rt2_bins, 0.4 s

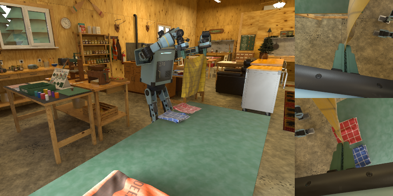R 470 -166 1269, 16 21 -96, 99 0 17, 2. L 471 174 1273, 17 -20 -96, -98 1 -17, 2. Base. Camera 1465 -1473 1374, -72 63 -29, 66 75 -2

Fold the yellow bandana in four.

0 128 128 128 128 128 128 255 128 128 128 128 128 128 255 121 111 132
